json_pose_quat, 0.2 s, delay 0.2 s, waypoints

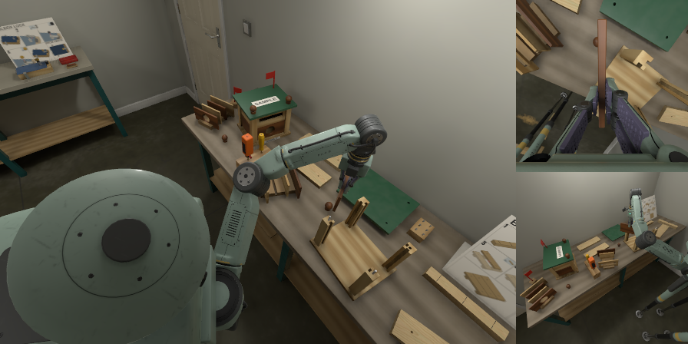R 669 308 289, -1 1 -100, 83 -55 -1, 9. Base. Camera 312 -158 957, 7 64 -76, 99 -11 0
{"arm": {"position": [0.669, 0.308, 0.289], "rotation": [0.004, -0.882, -0.472, 0.002], "gripper": 0.009}, "base": [0.000, 0.000, 0.000]}

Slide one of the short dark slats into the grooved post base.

{"arm": {"position": [0.728, 0.229, 0.301], "rotation": [0.006, -0.928, -0.372, -0.001], "gripper": 0.007}, "base": [0.000, 0.000, -0.001]}
